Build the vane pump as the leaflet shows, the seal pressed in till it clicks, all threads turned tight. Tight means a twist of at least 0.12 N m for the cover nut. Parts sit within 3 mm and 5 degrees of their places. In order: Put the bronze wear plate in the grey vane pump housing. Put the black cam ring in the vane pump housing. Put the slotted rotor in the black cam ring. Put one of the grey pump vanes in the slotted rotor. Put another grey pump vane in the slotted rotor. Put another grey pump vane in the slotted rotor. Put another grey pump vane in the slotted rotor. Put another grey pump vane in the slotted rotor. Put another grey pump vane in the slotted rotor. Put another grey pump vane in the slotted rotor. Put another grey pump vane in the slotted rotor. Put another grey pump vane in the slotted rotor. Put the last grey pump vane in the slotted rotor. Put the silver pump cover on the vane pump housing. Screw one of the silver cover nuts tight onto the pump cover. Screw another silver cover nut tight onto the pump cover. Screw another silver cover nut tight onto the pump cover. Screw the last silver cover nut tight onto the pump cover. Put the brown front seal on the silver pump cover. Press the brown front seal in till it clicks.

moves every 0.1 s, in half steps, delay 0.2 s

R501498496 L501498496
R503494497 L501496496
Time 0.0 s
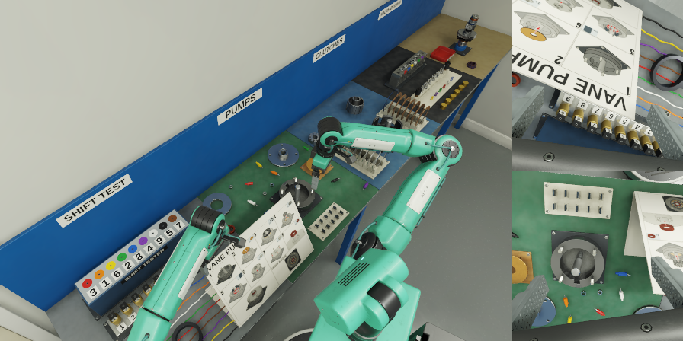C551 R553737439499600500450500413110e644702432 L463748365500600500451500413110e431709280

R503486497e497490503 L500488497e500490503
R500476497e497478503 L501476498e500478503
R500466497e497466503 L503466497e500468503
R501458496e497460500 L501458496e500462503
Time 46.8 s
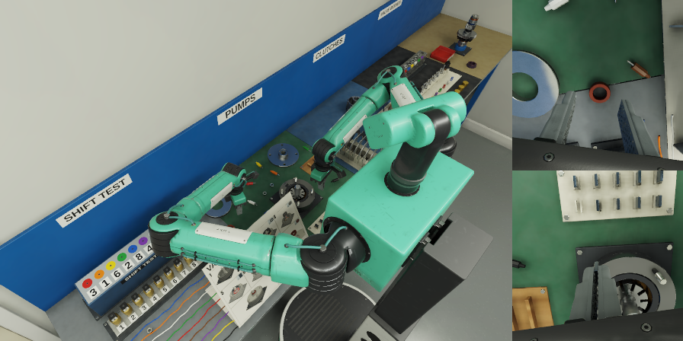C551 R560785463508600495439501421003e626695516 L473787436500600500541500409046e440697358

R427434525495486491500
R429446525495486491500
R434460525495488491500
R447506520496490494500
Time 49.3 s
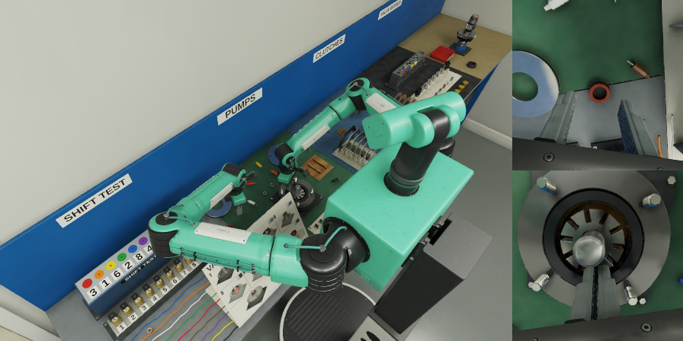C551 R532805474511599496455501411003e598704510 L473787436500600500541500409046e440697358

R503504497
R501502496501500503500
hold
hold
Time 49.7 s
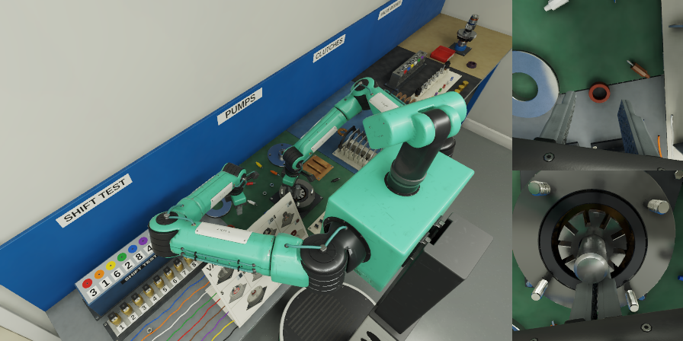C551 R532807474500600501455501411003e603704512 L473787436500600500541500409046e440697358

R503498499500500500513
hold
hold
hold
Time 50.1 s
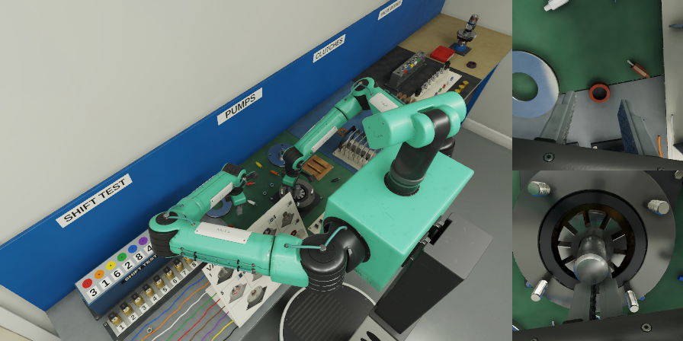C551 R532807473500600501455500411015e603704512 L473787436500600500541500409046e440697358

R501494498
R501474498
R503450499
R503424497
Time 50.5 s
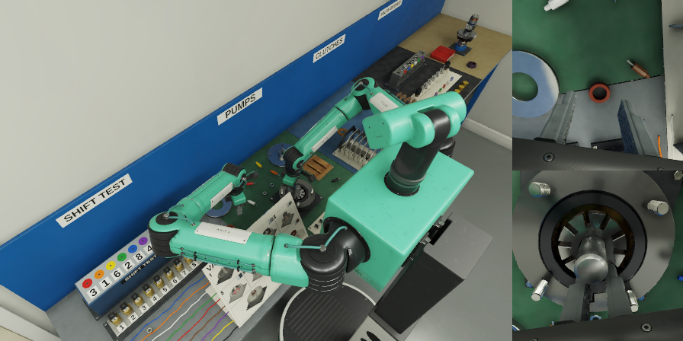C551 R532806473500600500455500411016e603704512 L473787436500600500541500409046e440697358

R506406496
R512398492500504500500
R525406486501506498500e526444510
R541430478501508498500
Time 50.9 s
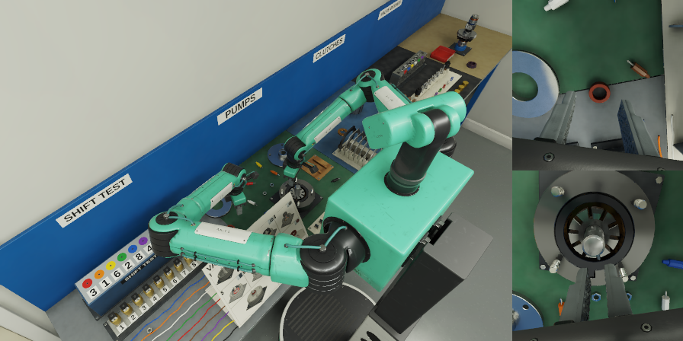C551 R533790473500600501455500411016e606696514 L473787436500600500541500409046e440697358

R556462469500510500500
R568502460500514500500
R576534455500516500500
R576556455500516500500
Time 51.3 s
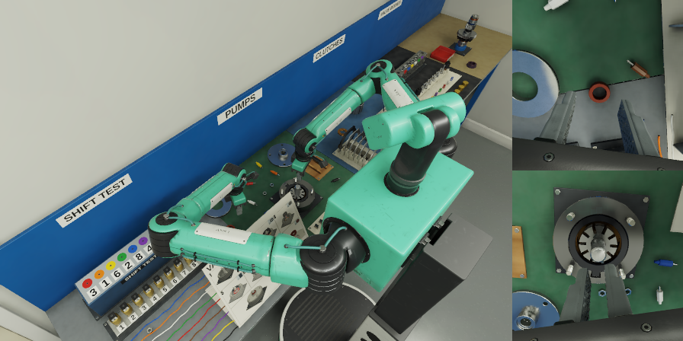C551 R542777468499600501449500414016e613688515 L473787436500600500541500409046e440697358

R573564458498516499500
R568568460498516499500
R568570461500516500500e522550494
R566572460500514500500
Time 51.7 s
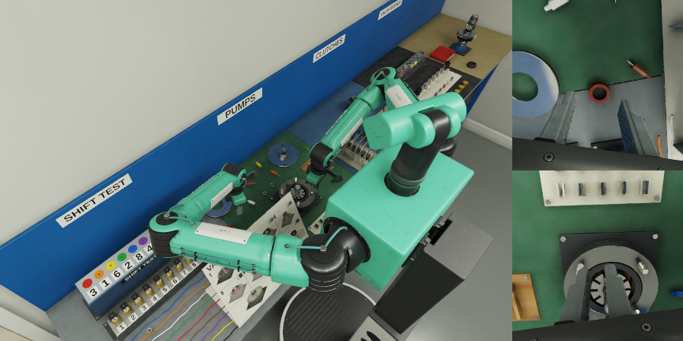C551 R557789460500600500439500421016e620696515 L473787436500600500541500409046e440697358

R563572463500512500500
R553568470500510500500
R541560478500508500500
R522546487500506500500
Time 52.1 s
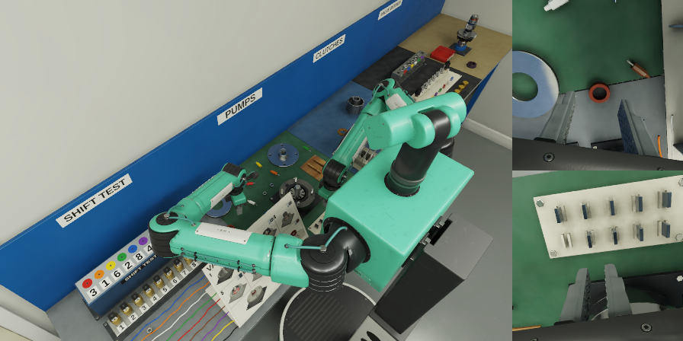C551 R570805452500600500432500427016e625707514 L473787436500600500541500409046e440697358

R507534494
R499520497
R501510498
hold
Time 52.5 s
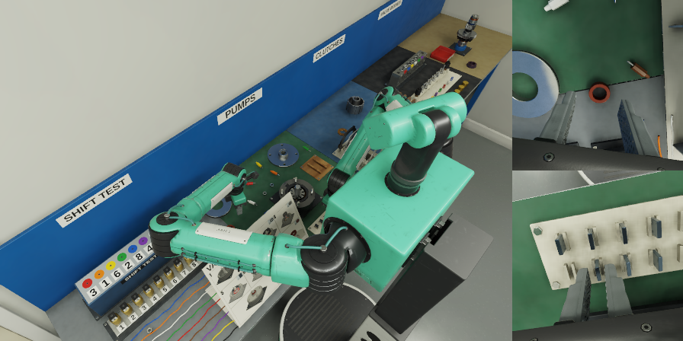C551 R574814450500600500429500429016e628715512 L473787436500600500541500409046e440697358

hold
hold
R501498498
R501498498500500500484
hold
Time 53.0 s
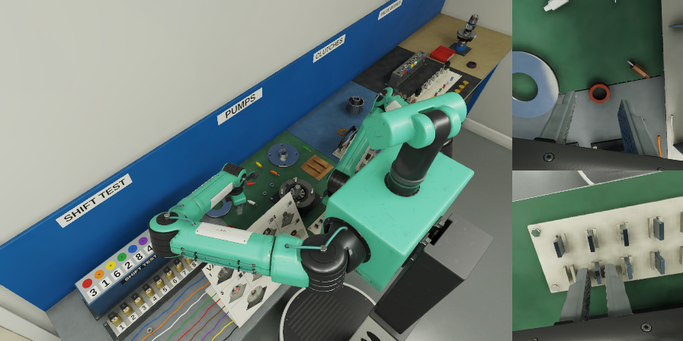C551 R575815450500600500429500429016e628716511 L474787436500600500541500409046e440697358

hold
hold
R501496498
R501478498
R498456499500498500500
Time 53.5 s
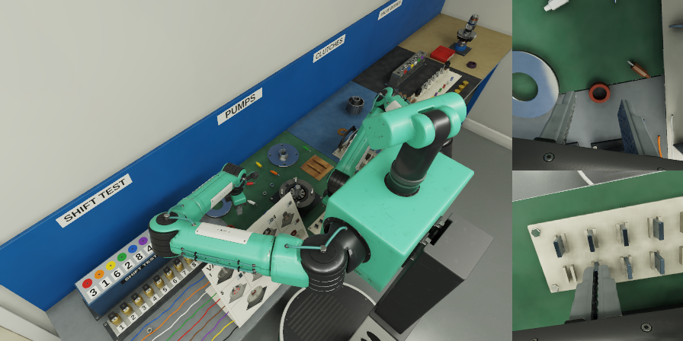C551 R575815450500600500429500429003e628716511 L473787436500600500541500409046e440697358

R488440504501490498500
R473432508499482497500
R457424515496474494500e462434515
R447418519494468493500e452422513
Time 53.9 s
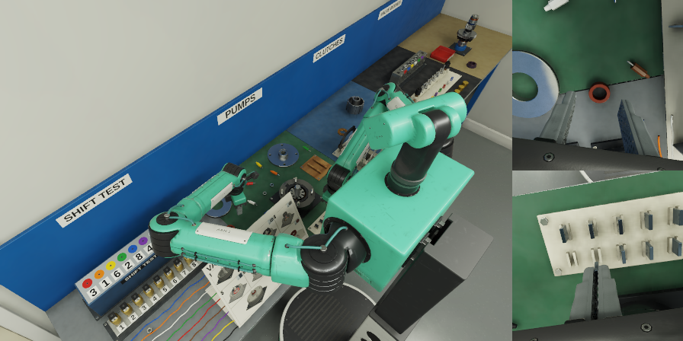C551 R573806451501600500433501426003e628711513 L474787436500600500541500409046e440697358

R442416522495464491500e452424511
R442416522495462491500e453428505
R443416522497462490500
R441416524497462490500
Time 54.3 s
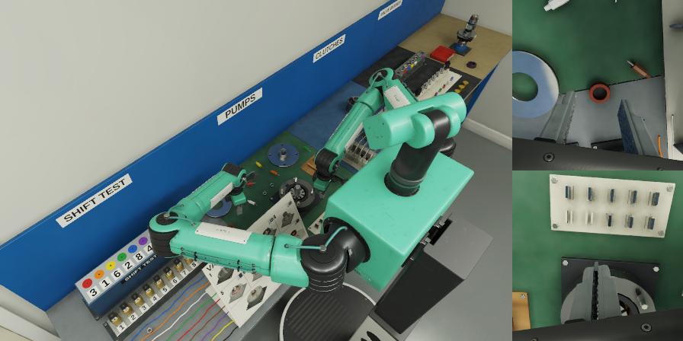C551 R561789455506600497452500412003e620697515 L473787436500600500541500409046e440697358

R438420527497462490500
R434426529497460490500
R432450529498458488500
R433478527498458488500
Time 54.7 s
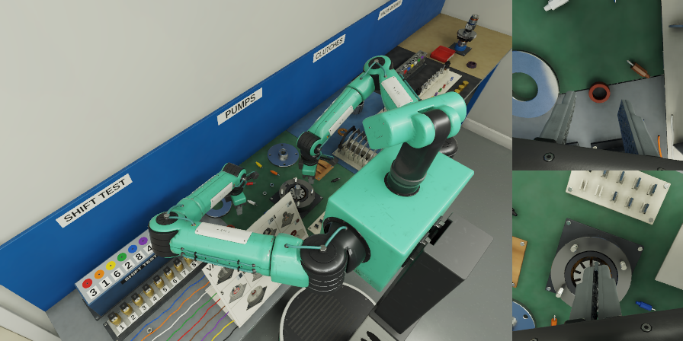C551 R548772461514599498478501402003e610683515 L473787436500600500541500409046e440697358

R440520525499462491500
R454558522500470494500
R470586516501478496500e448546483 Le501504503
R481598510503486499500
